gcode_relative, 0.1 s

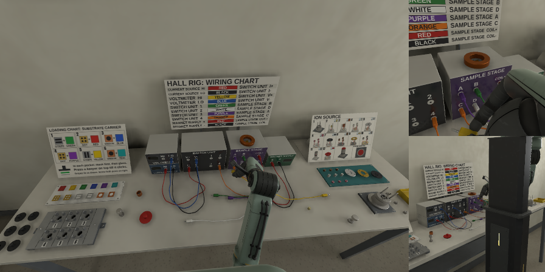R 216 525 208, -38 33 -86, 67 74 -1, 0, tips 22 43 149, 21 70 151, 8 54 76, -14 52 67. Base. Head 86 42. Camera 35 84 840, 5 74 -67, 100 -7 0

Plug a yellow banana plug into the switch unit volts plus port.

G91 G1 X-12.3 Y4.1 Z-0.6 A0.0 B0.0 C-3.0 S0.0
